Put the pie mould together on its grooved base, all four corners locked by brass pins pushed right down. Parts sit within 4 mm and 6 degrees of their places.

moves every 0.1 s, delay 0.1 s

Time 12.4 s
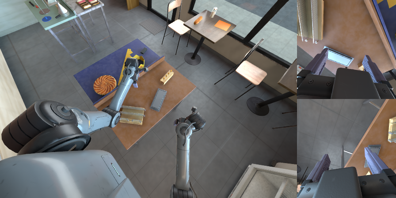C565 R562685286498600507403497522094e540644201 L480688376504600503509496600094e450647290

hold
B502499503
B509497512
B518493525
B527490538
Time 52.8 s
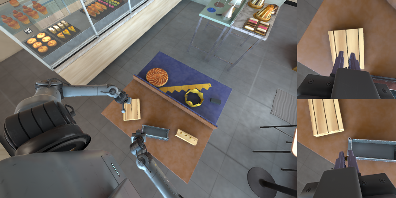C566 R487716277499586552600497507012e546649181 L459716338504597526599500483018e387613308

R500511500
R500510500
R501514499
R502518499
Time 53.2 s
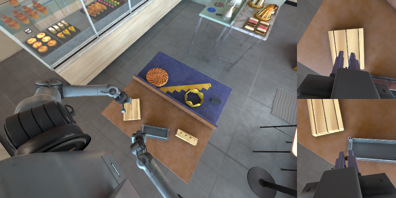C566 R487720277498585553600498507012e544649181 L459716338504597526599500483018e387613308

R503514499
hold
hold
hold
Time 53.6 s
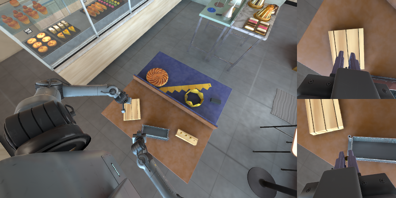C566 R488724277498585553600499507012e544649181 L459716338504597526599500483018e387613308

R502508499
R502514499
R502519499
R502521499
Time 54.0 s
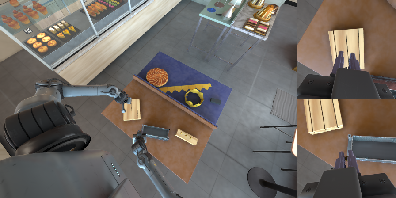C566 R488729276498585553600499507012e542650182 L459716338504597526599500483018e387613308

R502520498
R502518498
R502512498
hold
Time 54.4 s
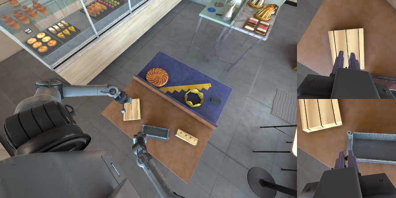C566 R488734276498585553600498507012e540650183 L459716338504597526599500483018e387613308

hold
R502503499
R502500500499501500515
hold
R501500500499500500500
hold
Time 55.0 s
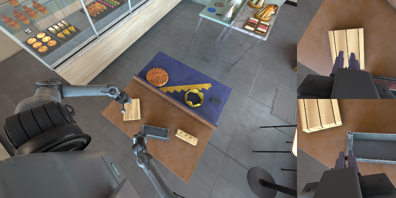C566 R488734276498585553600499506011e540650183 L459716338504597526599500483018e387613308

hold
hold
R501497501500500500506
R508484500e513497497
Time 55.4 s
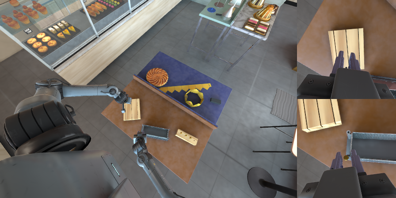C566 R488734276498585552600499506026e540650183 L459716338504597526599500483018e387613308

R519473498 L500500500
R535479497500501500500
R547490496
R553497496501501500500
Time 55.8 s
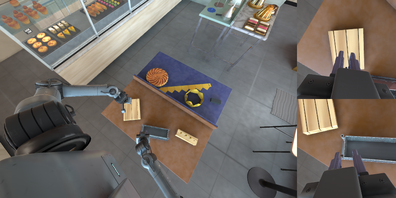C566 R499726275498585552600499505032e551648176 L459716338504597526599500483018e387613308

R554500495
R553502495500501500500e525490485
R553502496500502500500e524489487
R554501496e522489487
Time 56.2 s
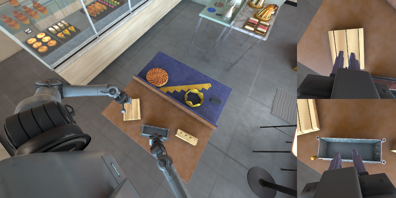C566 R523726274499585553600499504032e562644169 L459716338504597526599500483018e387613308

R553501495501501501500e520489488
R553501495e519488490
R553502495500501500500e518488493
R554502496500502500500
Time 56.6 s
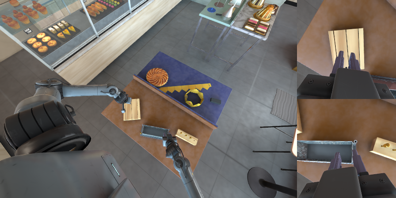C566 R546726272499584554600499502032e570638164 L459716338504597526599500483018e387613308

R553501496
R553501495
R553501495501501500500
R553501495
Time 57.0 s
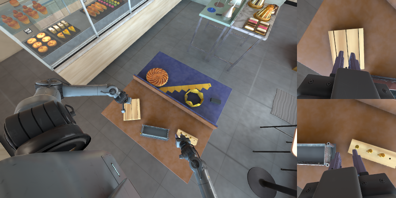C566 R570726270500584554600500500032e577634163 L459716338504597526599500483018e387613308

R549502496500501500500
R538501497500501500500
R526500498
R513501498
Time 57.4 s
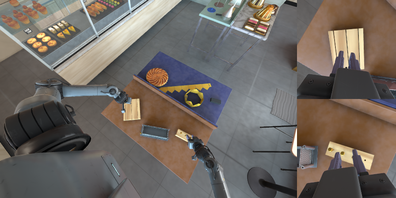C566 R589727268501584555600500499032e580631165 L459716338504597526599500483018e387613308

hold
R499500500
hold
R500502500
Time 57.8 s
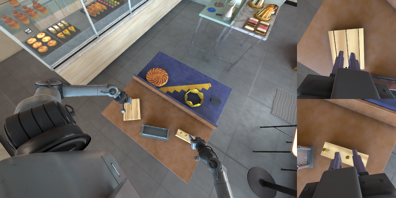C566 R591727268501584555600500499032e580630165 L459716338504597526599500483018e387613308

R499510500
R499518500e496504509
R499520500e495504511
R500517500
